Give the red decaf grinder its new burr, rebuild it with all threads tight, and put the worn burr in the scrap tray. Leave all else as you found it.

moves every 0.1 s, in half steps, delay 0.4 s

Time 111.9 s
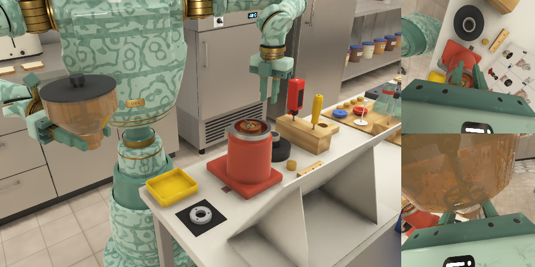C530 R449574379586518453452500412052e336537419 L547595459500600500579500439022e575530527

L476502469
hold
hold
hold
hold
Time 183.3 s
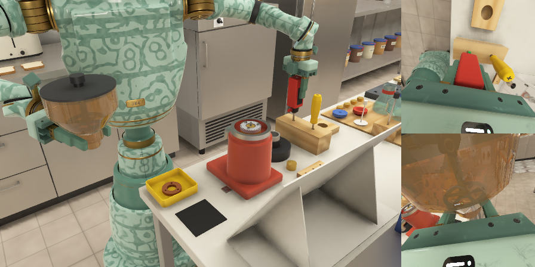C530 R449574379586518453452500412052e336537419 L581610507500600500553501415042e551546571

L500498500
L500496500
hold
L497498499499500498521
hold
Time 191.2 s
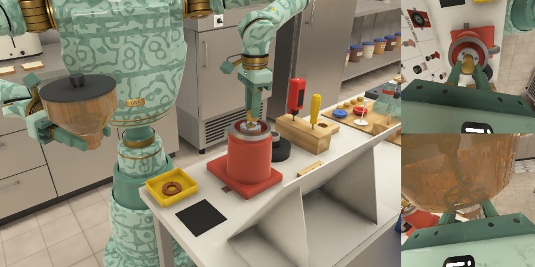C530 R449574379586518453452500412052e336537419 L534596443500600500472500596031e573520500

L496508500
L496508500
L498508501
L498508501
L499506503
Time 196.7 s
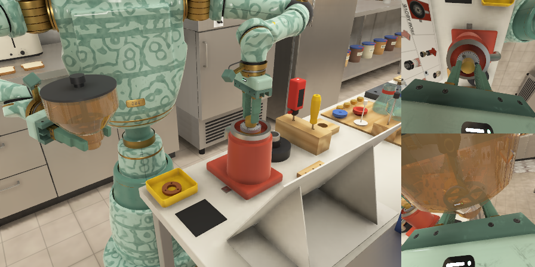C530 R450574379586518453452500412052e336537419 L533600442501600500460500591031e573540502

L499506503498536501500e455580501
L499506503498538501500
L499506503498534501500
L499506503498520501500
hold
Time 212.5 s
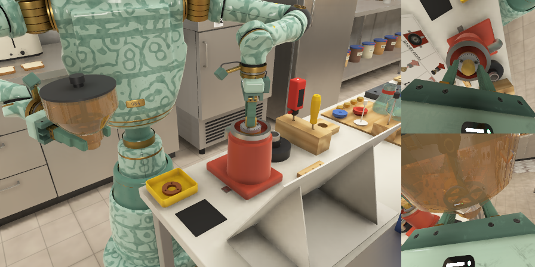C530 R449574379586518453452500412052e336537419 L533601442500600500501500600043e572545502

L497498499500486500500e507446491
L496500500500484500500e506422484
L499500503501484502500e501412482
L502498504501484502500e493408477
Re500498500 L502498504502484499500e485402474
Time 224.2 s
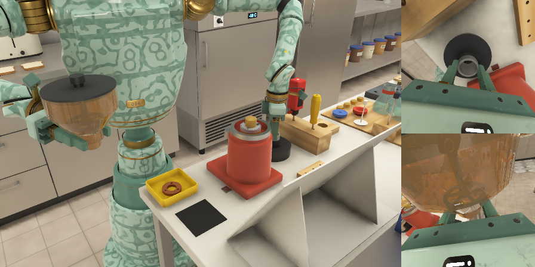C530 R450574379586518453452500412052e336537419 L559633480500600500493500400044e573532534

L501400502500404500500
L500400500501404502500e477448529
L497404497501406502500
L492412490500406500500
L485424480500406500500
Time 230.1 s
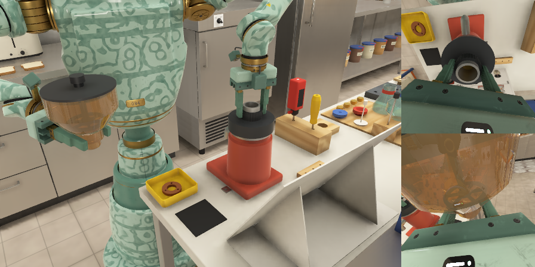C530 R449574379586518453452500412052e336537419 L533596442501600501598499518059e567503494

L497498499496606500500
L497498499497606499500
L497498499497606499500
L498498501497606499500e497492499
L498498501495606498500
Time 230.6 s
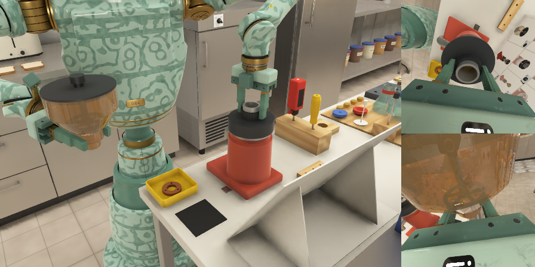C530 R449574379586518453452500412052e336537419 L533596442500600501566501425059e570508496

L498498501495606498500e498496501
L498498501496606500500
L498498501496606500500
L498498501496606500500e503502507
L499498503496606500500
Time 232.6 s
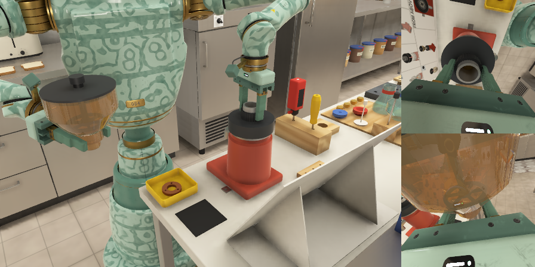C530 R449575379586518453452500412052e336537419 L532596442500600501450499587059e573519499

hold
hold
L498498501498490501500
L497498499498450501500e492474492
L498500501501410502500e483442481
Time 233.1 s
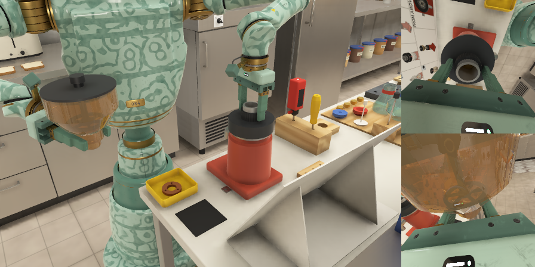C530 R449574379586518453452500412052e336537419 L533596442500600501450499587069e573519499

L498498501501394502500e482438482
L500498500498392501500
L501500502499392503500
L501500502501392502500
L500498500501392502500
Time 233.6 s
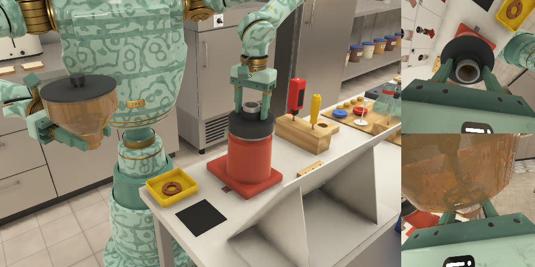C530 R449574379586518453452500412052e336537419 L532596442500600500416500554069e571513498

L497498499501392502500e493480494
L498498501501392502500
L501500502501392502500
L500498500499392503500e488480492
L498498501499392503500e491486495
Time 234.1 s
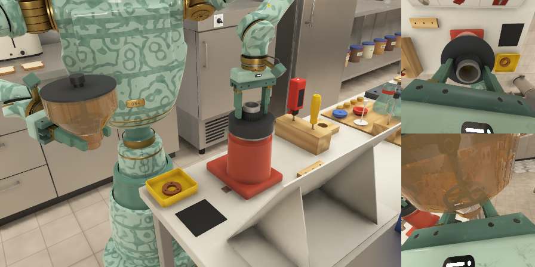C530 R449574379586518453452500412052e336537419 L533596442500600499411500455069e568504495

L499500503501392502500
L501500502501392502500
L500498500501392502500e481474486
L501498502501392502500e491488493
L501498502501394502500e494492496
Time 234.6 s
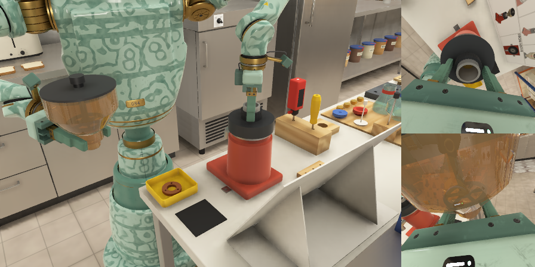C530 R449574379586518453452500412052e336537419 L532596442501600498494498400069e565499493

L501500502501394502500e499498498
L499500503499392503500e499500498
L499498503499392503500e497496499
L501498502501392502500e500498500
L500500500501392502500e504506500
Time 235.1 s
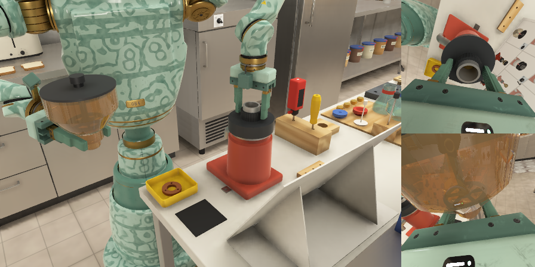C530 R449574379586518453452500412052e336537419 L533596442502600499583498444069e561493490

L498500501499392503500e503504501
L499500503499392503500e501500502
L501498502501392502500e500502500
L501498502501402502500e500500500
L499500503499442503500
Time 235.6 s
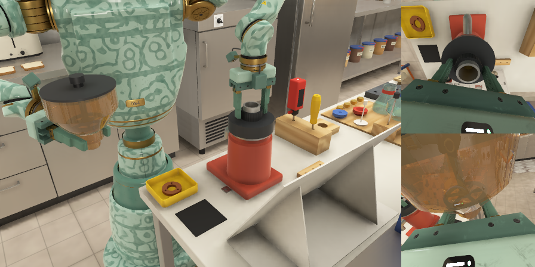C530 R449574379586518453452500412052e336537419 L533596442502600500590498544069e562493490

L498500501498482501460
L500500500500498500460
L500498500500502500460
L501498502500502500490
L501498502500502500490
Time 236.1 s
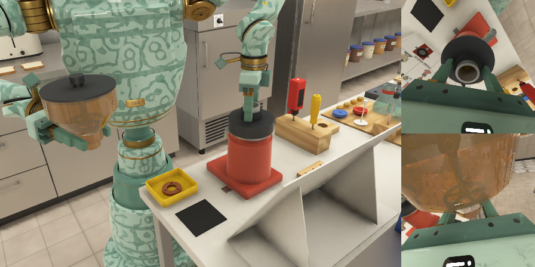C530 R449574379586518453452500412052e336537419 L533596442501600500533500594069e561493490

L501498502500500500490
hold
hold
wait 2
L501498502499546498500
L501498502499594498500
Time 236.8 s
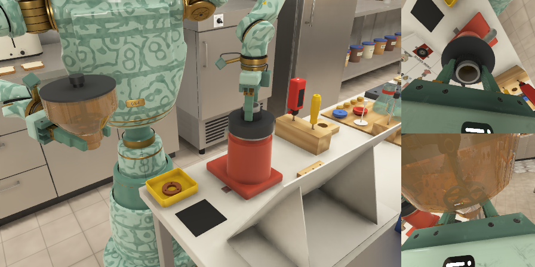C530 R449574379586518453452500412052e336537419 L533596442501600500533499594058e561493490

L501498502499608498500e519530514
L501498502499606498500
L501498502499606498500e516528513
L500498500500606496500
L500498500498606496500e513524510
L500498500498606496500
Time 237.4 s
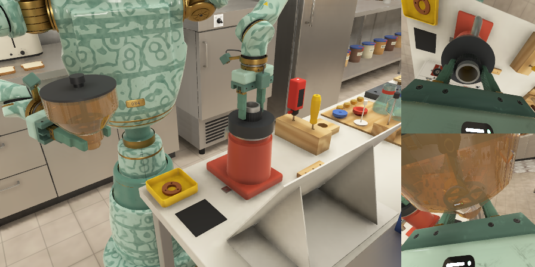C530 R449574379586518453452500412052e336537419 L533596442501600500585499553058e564497492

L500498500498608496500
L498498501498608494500e506520504
L498498501498606494500
L498498501496606495500e508520508
L498498501497608497500
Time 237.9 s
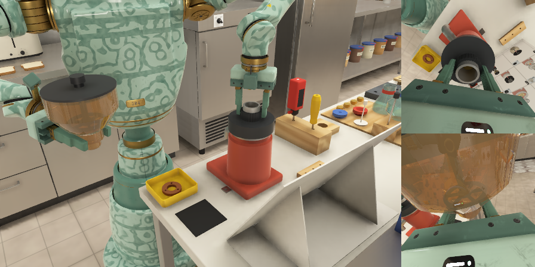C530 R450574379586518453452500412052e336537419 L533596442500600500589500455058e568504495

L496498502497608497500e502502504
L496498502497606497500
L496498502497606499500e499496503
L496498502498608501500
L496498502498608501500e502502506
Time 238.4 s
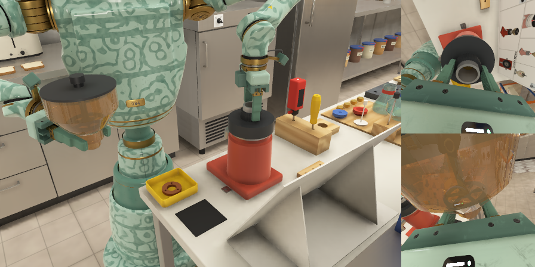C530 R449574379586518453452500412052e336537419 L533596442501600500505500400058e570509496

L497498503498606501500
L497498503499606498500
L497498503499608498500e497494497
L497498503500600500500
L497498503500560500500
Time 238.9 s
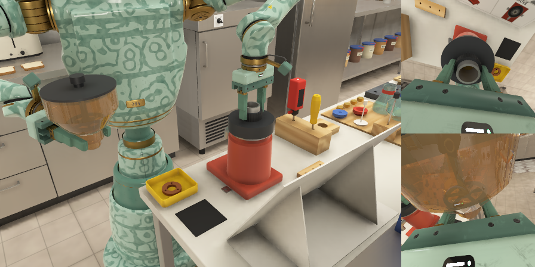C530 R449574379586518453452500412052e336537419 L533596442501600499417500445058e570509496

L497498503500520500500
hold
hold
L499498503500498500511
hold
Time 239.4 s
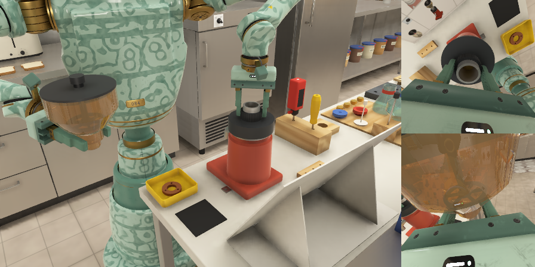C530 R449574379586518453452500412052e336537419 L533596442500600499402500520058e570509497

hold
L499500503
L501500502500476500500
L500500500501432502500
L500498500501402502500e492484492
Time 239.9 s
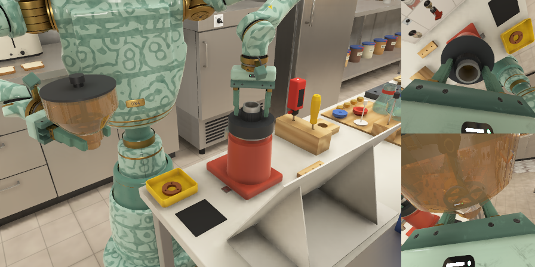C530 R449574379586518453452500412052e336537419 L532596442500600499402500521069e570509497

L501498502501392502500
L499500503499392503500
L498500501499392503500e490480491
L500498500501392502500
L503498501501392502500e486478488
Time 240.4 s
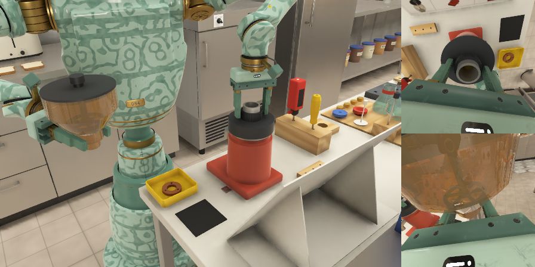C530 R449574379586518453452500412052e336537419 L533596442500600499406500466069e569507496

L501500502501392502500
L499500503501392502500e486476488
L500498500501392502500
L500498500501392502500
L499500503501392502500e486482488
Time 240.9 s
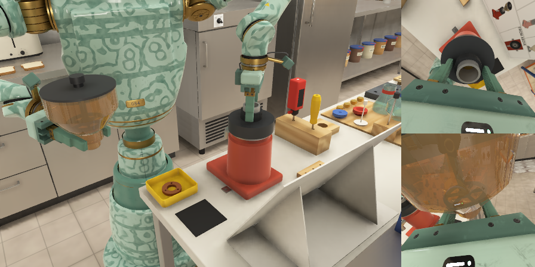C530 R449574379586518453452500412052e336537419 L533596442501600498482498402069e566501494

L499498503499392503500e494494496
L501500502499394503500e500500500
L501500502501392502500e498500496
L498498501501392502500e498502496
L498498501499392503500e500502500
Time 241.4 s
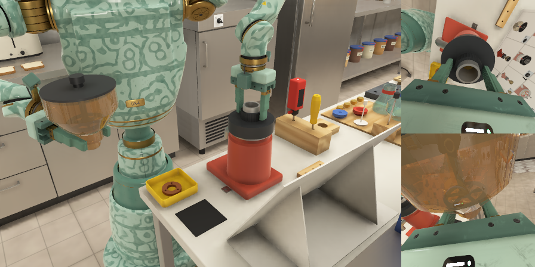C530 R449574379586518453452500412052e336537419 L533596442502600499576498435069e562494490

L501500502499392503500e500500500
L501500502501392502500e503502501
L499500503501392502500e499498498
L498498501499394503500e501500502
L498498501499418503500
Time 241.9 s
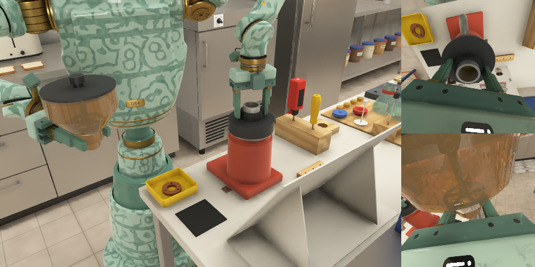C530 R449574379586518453452500412052e336537419 L533596442502600499594498533069e562494490

L501500502501460502500
L501498502500490500460
L500498500500500500460
L500500500500502500460
L501500502500502500490
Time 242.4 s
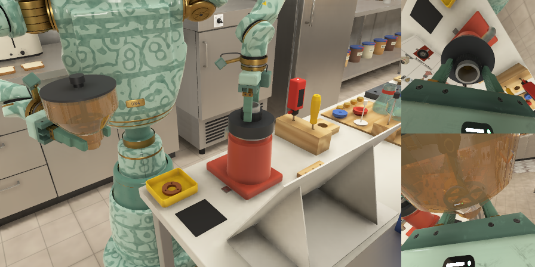C530 R449574379586518453452500412052e336537419 L533596442501600500534499594069e561493489

L501500502500502500490
L501500502500500500490
hold
hold
hold
hold
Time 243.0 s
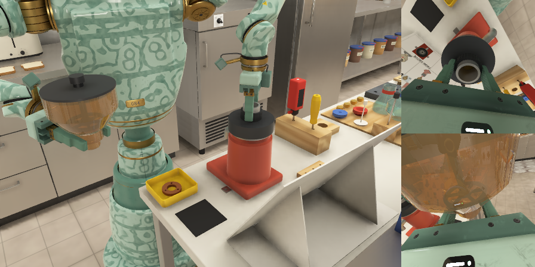C530 R449574379586518453452500412052e336537419 L533596442501600500533499594059e561493489

L501500502499546498500
L501500502499594498500e521528515
L501500502499606498500
L501500502499606498500
L501500502499608498500e516528513
L501500502498606496500
L501500502498606496500e514526512
L501500502500608496500
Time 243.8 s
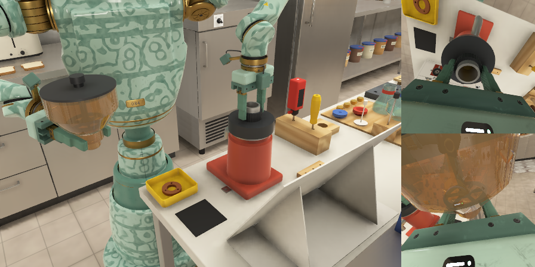C530 R449574379586518453452500412052e336537419 L533596442501600500584499554059e564497491

L501500502500608496500
L501500502498606494500e509520507
L501500502498606494500
L501498502496606495500e508522510
L501498502496608495500e506512508
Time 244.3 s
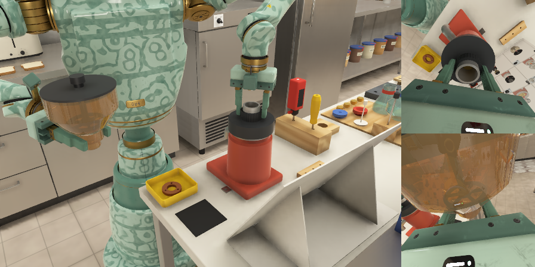C530 R449574379586518453452500412052e336537419 L533596442500600500589500454059e568505495

L501498502496608495500
L501498502494606496500e499500503
L501498502495606498500e500496506
L499498503496608500500
L499498503497608499500e503502507
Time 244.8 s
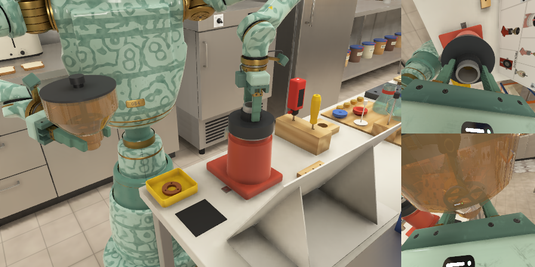C530 R449574379586518453452500412052e336537419 L533596442500600501505500400059e570509496

L499498503497606499500
L499498503500606500500
L500498504500608500500e497496499
L500498504499600498500
L500498504499560498500
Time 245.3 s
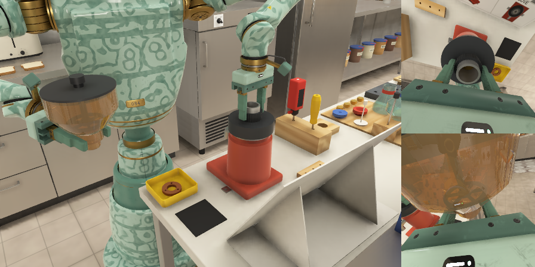C530 R449575379586518453452500412052e336537419 L533596442501600499417500445059e570509496

L502498504500520500500
hold
hold
L501498502500498500510
hold
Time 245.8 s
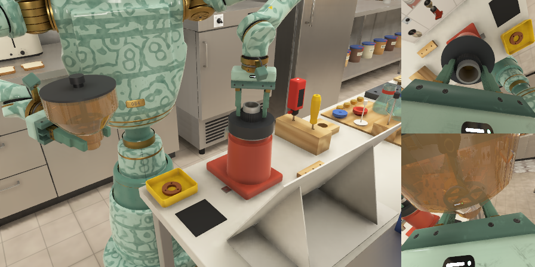C530 R449574379586518453452500412052e336537419 L533597442500600499402500520058e570510497

hold
L499500503
L498500501500492500500
L498500501500454500500
L501498502501412502500
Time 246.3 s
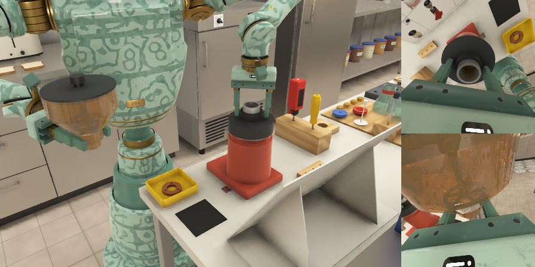C530 R449574379586518453452500412052e336537419 L533596442500600499402500521068e570510497

L501498502499396503500
L498498501499392503500e494484496
L498500501501392502500
L500500500501392502500
L500498500501392502500
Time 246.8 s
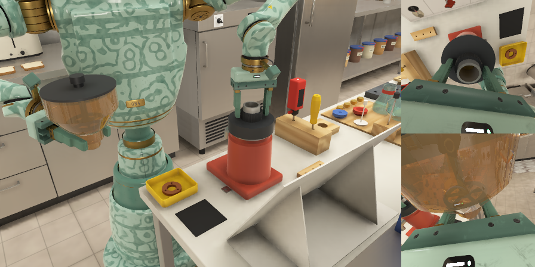C530 R449574379586518453452500412052e336537419 L533596442500600499403500476068e570507496

L500498500501392502500e486476488
L501498502501392502500
L499500503499392503500
L498500501499392503500e484476487
L498498501501392502500
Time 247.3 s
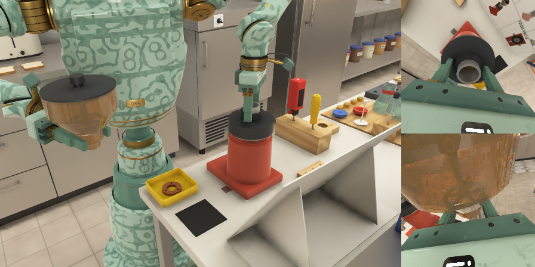C530 R449574379586518453452500412052e336537419 L533596442501600499472499404068e567501494

L501498502501392502500e490488491
L501500502501394502500e499498498
L501500502499394503500e499502498
L501498502499392503500e500502500
L498498501502392504500e499500498
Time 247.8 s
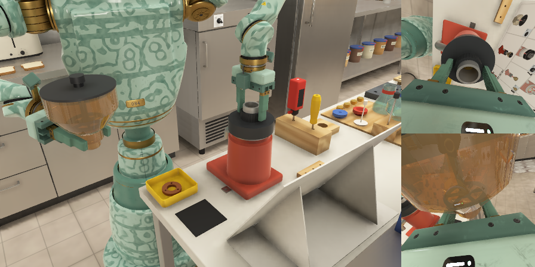C530 R449574379586518453452500412052e336537419 L533596442502600499569498428068e562494490

L498500501502392504500e502502499
L499500503501392502500e500500500
L501498502499392503500e501502502
L498498501499392503500e500502500
L498500501501400502500e499498498
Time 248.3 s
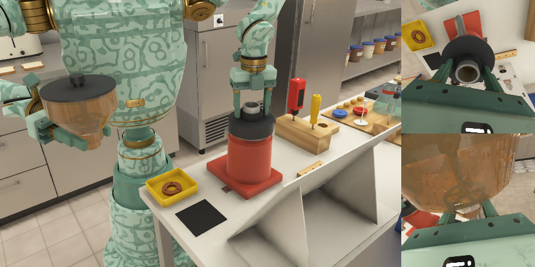C530 R449574379586518453452500412052e336537419 L533596442502600500597499522068e562494490

L501500502500438500500
L501500502500480500460
L498498501500498500460
L499498503500500500460
L499498503500502500490
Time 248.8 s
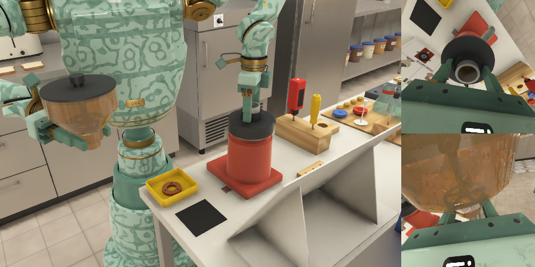C530 R449574379586518453452500412052e336537419 L533597442501600500537499593068e561494489

L499498503500502500490
L499498503500500500490
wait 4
L500498504500546500500
L502498504499592498500e519528514
L502498504499606498500
L501498502499606498500
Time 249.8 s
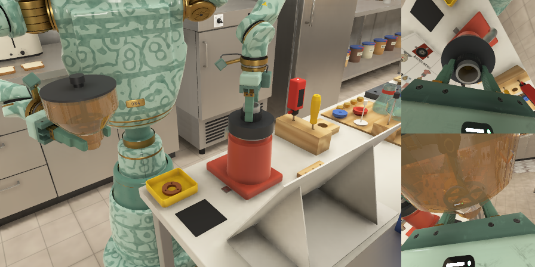C530 R449574379586518453452500412052e336537419 L533597442501600500533499594059e561493489

L501498502499606498500e516526513
L501498502498606496500
L502498504498606496500e514526514
L502498504498606496500
L502498504498606496500
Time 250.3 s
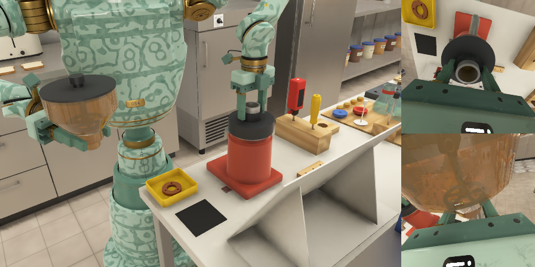C530 R449574379586518453452500412052e336537419 L533597442501600500589499546059e565499492

L502498504498606494500e507520506
L502498504498606494500
L501498502498606494500e510520509
L501498502496606495500e504510505
L501498502496606495500
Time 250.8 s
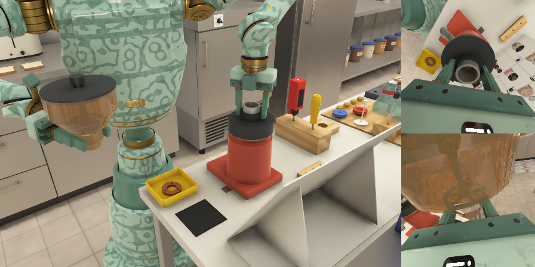C530 R449574379586518453452500412052e336537419 L533597442500600500585500448059e569505495

L501498502494606496500
L501498502494606496500e500496504
L501498502495606498500
L501498502496606500500
L502498504497606499500e504504509
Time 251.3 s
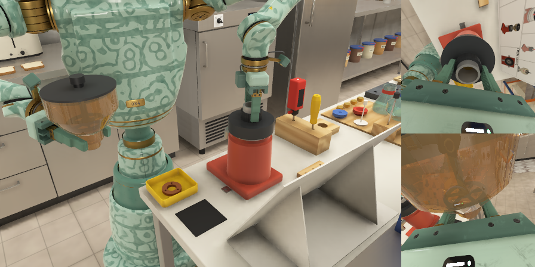C530 R449575379586518453452500412052e336537419 L533597442500600501499501400059e570509496

L502498504497598499500
L500498504498564501500
L500500504499524503460
L501500502498508501490
L502500504498504501490
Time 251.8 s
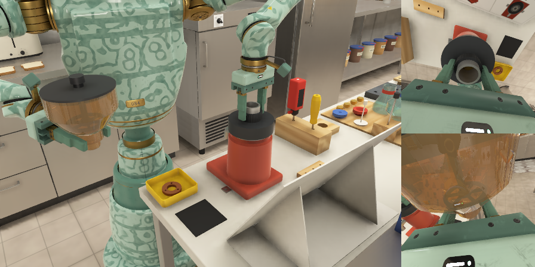C530 R449574379586518453452500412052e336537419 L533597442501600500415501448059e570509496

L502500504498504501490
hold
hold
L502500504500532500500
L500500504500554500500e498492501
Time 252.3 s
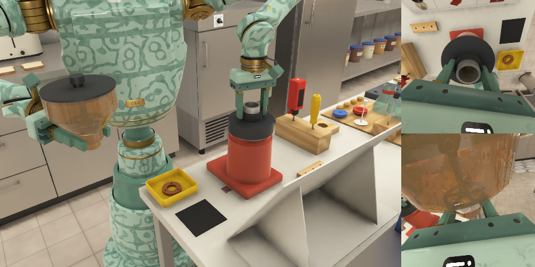C530 R449574379586518453452500412052e336537419 L533597442501600499404501472058e570509496

L501500502500540500500
hold
L501498502498506501500
hold
hold
L501498502501504502514
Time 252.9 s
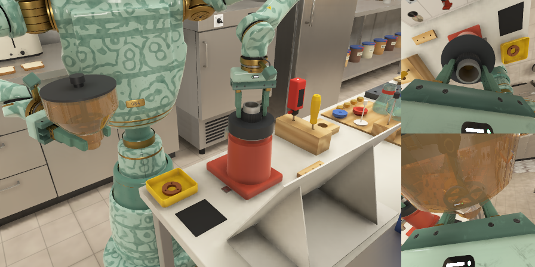C530 R449574379586518453452500412052e336537419 L533597442501600499400501495059e570508496

hold
hold
hold
L498492501
L499458503
